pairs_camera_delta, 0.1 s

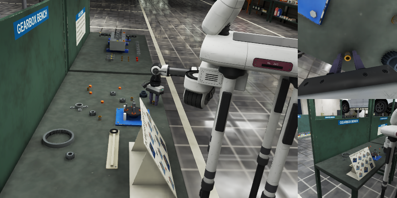R 30 23 1855, -7 91 41, -75 -32 58, 32. Base. Camera 786, 7 -91 -41

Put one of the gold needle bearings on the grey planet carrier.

position x=+0 y=+3 z=+1 grip=-21 | base forward=+0 left=+0 turn_left=+0.0
